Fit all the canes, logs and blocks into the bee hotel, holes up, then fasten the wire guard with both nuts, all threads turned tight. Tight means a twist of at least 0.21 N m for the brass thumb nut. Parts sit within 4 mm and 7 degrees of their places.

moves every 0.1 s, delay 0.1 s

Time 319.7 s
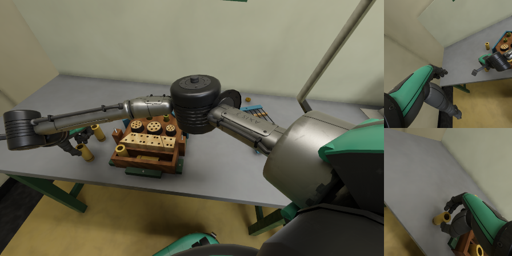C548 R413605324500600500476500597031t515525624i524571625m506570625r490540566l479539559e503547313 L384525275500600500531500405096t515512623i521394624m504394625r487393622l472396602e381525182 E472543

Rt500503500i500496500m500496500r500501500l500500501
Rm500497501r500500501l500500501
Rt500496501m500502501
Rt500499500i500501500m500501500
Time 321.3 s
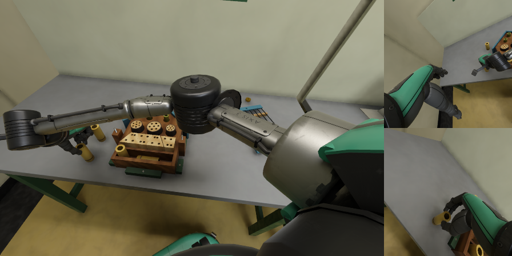C548 R413605324500600500476500597023t515529624i524567625m506566625r490540561l479540555e504547313 L384525275500600500531500405096t515512623i521394624m504394625r487393622l472396602e381525182 E472543

Rt500509498i500496499m500496499r500501497l500501498
Rl500501498
Rt501510497i499495499m500495498
Ri499495499r499501498l500501499
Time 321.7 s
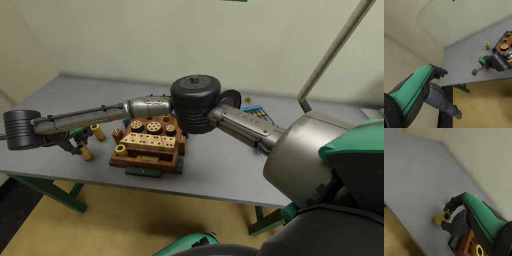C548 R413605324500600500476500597023t515528624i524567625m506566625r491541558l479541552e504547313 L384525275500600500531500405096t515512623i521394624m504394625r487393622l472396602e381525182 E472543

R500499500
R500493500t501510498r499501499l500501499
R500485500t501512497i499494498r500502499
R500470500m500494498
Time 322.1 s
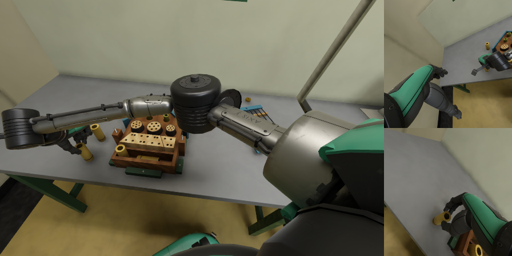C548 R413604324500600500476500597023t515528624i524567625m506566625r490542556l478542551e504546313 L384525275500600500531500405096t515512623i521394624m504394625r487393622l472396602e381525182 E472543

R501457500i499494499
R505445499e503473507
R512441499e508465510
R531453497e525467519
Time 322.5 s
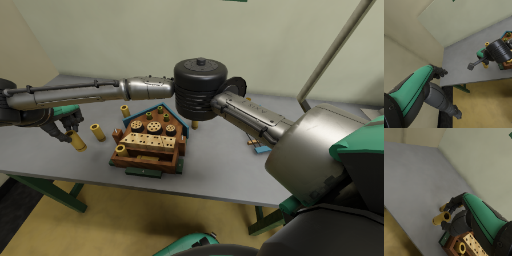C548 R414586324500600500476500597023t515529624i524567625m506566625r490543556l478542551e504539315 L384525275500600500531500405096t515512623i521394624m504394625r487393622l472396602e381525182 E472543

R552471496t501511497i499495498m499495498e543480526
R565488496t501510498i499495499e553494527
R568496496m500496499e557500523
R567503496m500495499e557504518
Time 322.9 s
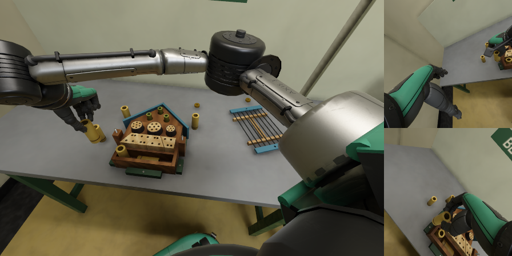C548 R434575323499600501476499597023t515528624i523567625m506566625r490543556l478542551e519531324 L384525275500600500531500405096t515512623i521394624m504394625r487393622l472396602e381525182 E472543

R563505495e556504513
R553511496t501509498i500495499m500496499
R540515497t501507498i500496499
R523516498t501506499i500497499m500497499
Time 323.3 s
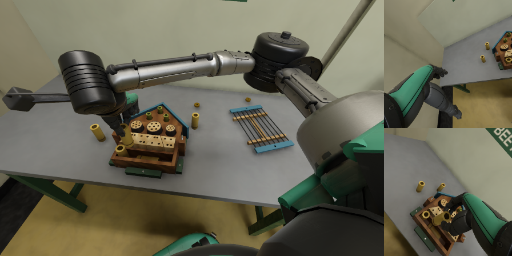C548 R458577321499600500476499597023t515528624i524567626m506566625r490543556l478542551e542532330 L384525275500600500531500405096t515512623i521394624m504394625r487393622l472396602e381525182 E472543

R510513499t500505499m500498499r500499501l500499501
R502508500t500504499i499498499r500499502
R501504500r500499502l501499502
Rt500506498
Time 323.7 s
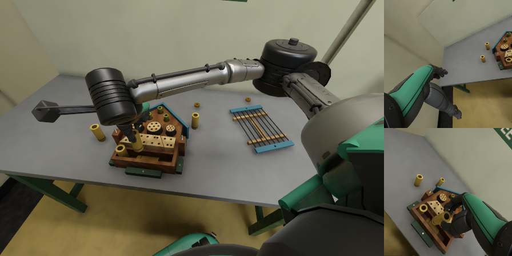C548 R462582321500600500476500597024t515528624i524567625m506566625r490542557l478541552e547535330 L384525275500600500531500405096t515512623i521394624m504394625r487393622l472396602e381525182 E472543

R501501500t501508498i500496499m500497499
Rt501510497i500495499m500495498r500501499l500501499
Rt501512497i499493499m500494498
Rt501513497r500501498
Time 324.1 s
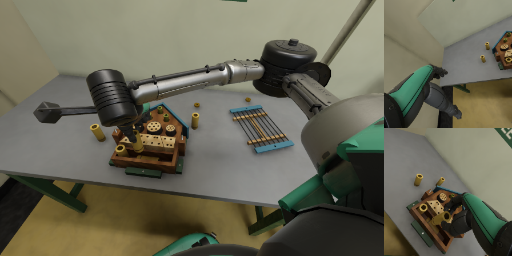C548 R462582321500600500476500597023t515529624i524567625m506566625r490543557l478541552e547535330 L384525275500600500531500405096t515512623i521394624m504394625r487393622l472396602e381525182 E472543

Rm500494498l500500499
Rt501511497
R500501499501500500500t500510497i499494498m500495498
R501504499502500500500t500508498i499495499m500496499
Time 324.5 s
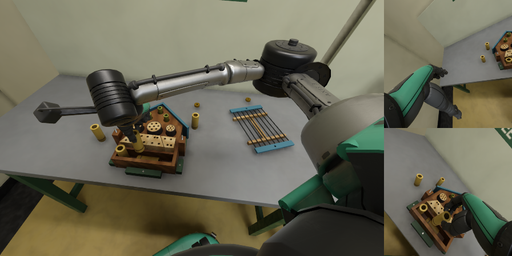C548 R462582321500600500476500597023t515529624i524567626m506566625r490543556l478542551e548535330 L384525275500600500531500405096t515512623i521394624m504394625r487393622l472396602e381525182 E472543

R501509499t500507498i499496499
R500512499
R498512500
R497510500
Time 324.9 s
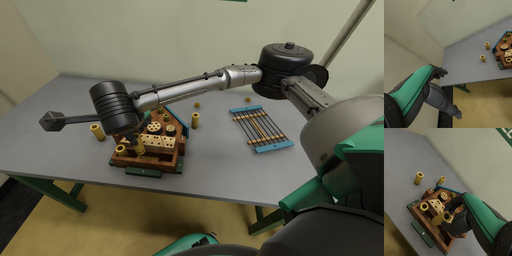C548 R462586321500600502476498597023t515528624i523567626m506566625r490543556l478542551e547536330 L384525275500600500531500405096t515512623i521394624m504394625r487393622l472396602e381525182 E472543

R497507500
R498504500t501509498
R499502500i500495499
hold
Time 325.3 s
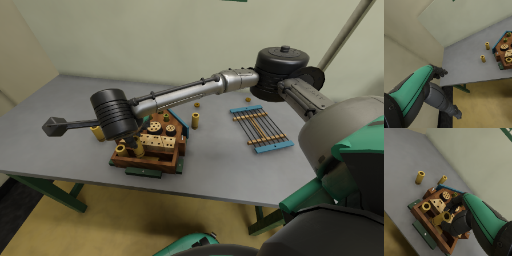C548 R461589321500600502476499597023t515528624i523567626m506566625r490543556l478542551e546538330 L384525275500600500531500405096t515512623i521394624m504394625r487393622l472396602e381525182 E472543

R500500500
hold
hold
R501501501501500501500
R501503501501500502500t501508499i499496499
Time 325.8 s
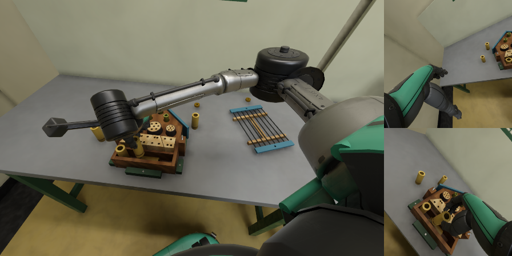C548 R461589321500600502476498597023t515528624i524567626m506566625r490543556l478542551e546538330 L384525275500600500531500405096t515512623i521394624m504394625r487393622l472396602e381525182 E472543

R501506501
R500507500t501507499e500500500
R500508500t500506498i499497499m500497499
R500508500t500505498m500498499r500500501l501500501
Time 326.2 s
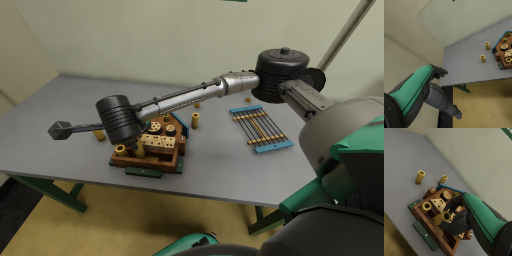C548 R461591321498600503476497597023t515528625i524567625m506566625r490543556l478542551e547539330 L384525275500600500531500405096t515512623i521394624m504394625r487393622l472396602e381525182 E472543

Rt500504499i499498500m500499500r500499502l501499502
Rt501506499i500497499r500499503
Rt501509498i500495499m500498499r500499501
Rt501510498m500497499r499500499l500501499
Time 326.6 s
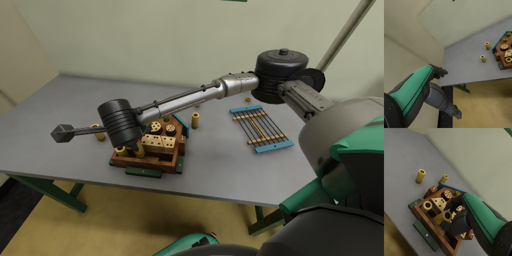C548 R461593321498600502476497597024t515528624i524567625m506566625r490542558l479541553e547539330 L384525275500600500531500405096t515512623i521394624m504394625r487393622l472396602e381525182 E472543

Rt501507498i499496499m500498499
Rt501506499
hold
R500496500l500500501
